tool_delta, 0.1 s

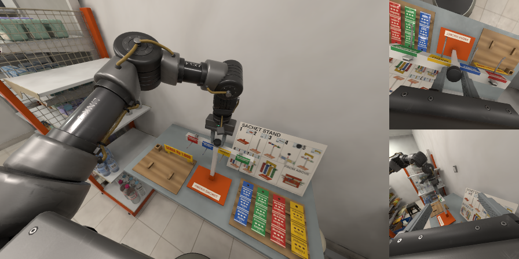R 499 286 154, -57 7 82, 82 3 57, 110. L 101 408 403, 0 100 0, -91 0 42, 35. Base. Head 17 40. Camera 733, 0 64 77, 100 0 0

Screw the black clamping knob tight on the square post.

R500500500 L500500500500500501465 B500500500
